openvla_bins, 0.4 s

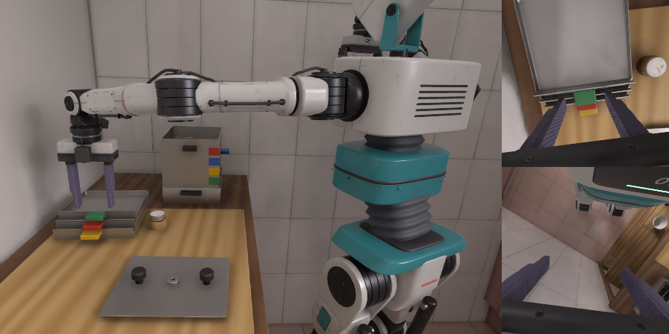R 345 -252 1068, -4 95 30, -89 10 -45, 128. L -408 93 849, -4 95 30, 99 0 11, 70. Base. Camera 460, 4 -95 -30

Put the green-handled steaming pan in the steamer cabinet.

128 128 128 128 128 128 255 125 150 134 128 130 128 140 128 128 128
